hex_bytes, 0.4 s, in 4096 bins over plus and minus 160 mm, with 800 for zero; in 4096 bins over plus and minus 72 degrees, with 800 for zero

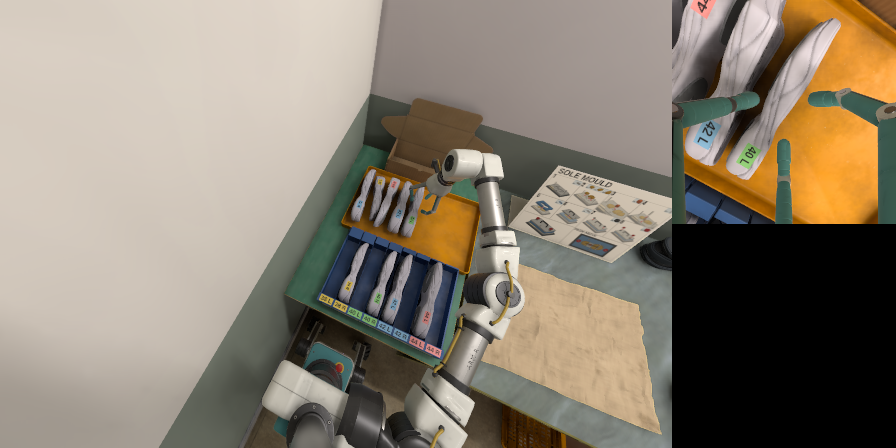R 344 793 482, -4 99 16, 93 10 -36, 58, tips 0 -36 199, 30 17 200, -31 17 199. Base. Camera 903, 0 90 44, 100 1 0

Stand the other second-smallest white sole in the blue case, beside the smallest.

7DF8168F2800800800ABD800800800800800800800800800800800800
